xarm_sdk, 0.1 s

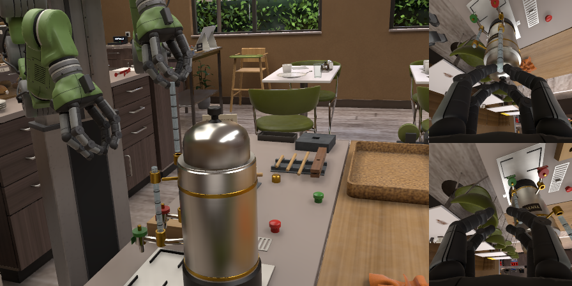R 502 -265 1080, 43 8 -90, -17 99 1, 20, tips 18 -18 146, 18 18 147, -18 17 146, -18 -18 146. L 542 -95 1194, 42 -4 -91, 9 100 0, 7, tips 19 11 146, 18 -13 146, -18 -7 146, -18 4 146. Base. Camera 1249 -677 1331, -69 67 -29, 71 71 -5
right.set_servo_cartesian([501.9, -264.7, 1079.7, 179.6, 26.1, -170.5])
right.set_gripper_position(133)
right.move_thumb(18.1, -17.7, 146.2)
right.move_index(18.4, 18.0, 146.6)
right.move_middle(-18.4, 17.5, 146.4)
right.move_ring(-18.4, -18.1, 146.4)
left.set_servo_cartesian([542.4, -94.6, 1194.3, 179.7, 24.8, 174.5])
left.set_gripper_position(50)
left.move_thumb(18.6, 10.8, 146.2)
left.move_index(18.4, -12.7, 146.0)
left.move_middle(-18.4, -7.4, 146.2)
left.move_ring(-18.4, 4.1, 146.5)
base.move(0.0, 0.0, 0.0)

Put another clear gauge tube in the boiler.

right.set_servo_cartesian([502.2, -265.0, 1079.4, 179.7, 26.1, -170.5])
right.set_gripper_position(132)
right.move_thumb(18.1, -17.6, 146.3)
right.move_index(18.4, 17.9, 146.5)
right.move_middle(-18.4, 17.7, 146.4)
right.move_ring(-18.4, -17.9, 146.3)
left.set_servo_cartesian([541.7, -93.7, 1188.1, 179.7, 24.8, 174.5])
left.set_gripper_position(0)
left.move_thumb(18.6, 5.2, 144.0)
left.move_index(18.4, -5.1, 142.9)
left.move_middle(-18.4, 1.3, 142.2)
left.move_ring(-18.4, -5.1, 142.3)
